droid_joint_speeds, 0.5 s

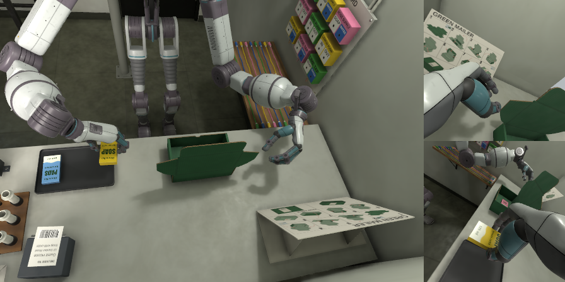R joints 52 41 -26 102 83 -91 -51, 638 -215 115, 0 -1 -100, 4 100 -1, 53, tips 21 22 153, 30 95 155, 6 96 154. L joints 41 12 27 97 57 -81 23, 762 358 189, 25 -85 -47, -96 -28 -1, 24, tips 21 -36 153, 30 -80 154, 6 -80 154. Torso joints 510. Base. Camera 1132 -73 1005, -46 23 -86, 19 97 16

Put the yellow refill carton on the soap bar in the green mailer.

[0.19, -0.31, -0.23, -0.02, -0.20, 0.01, 0.25, 0.68, 0.000, 0.000, 0.000, 0.000, 0.000, 0.000, 0.000, 0.000, 0.000, 0.00, 0.00, 0.00, 0.00, 0.00, 0.00, 0.00, 0.80, 0.000, 0.000, 0.000, 0.000, 0.000, 0.000, 0.000, 0.000, 0.000, 0.000, 0.000, 0.000, 0.000]
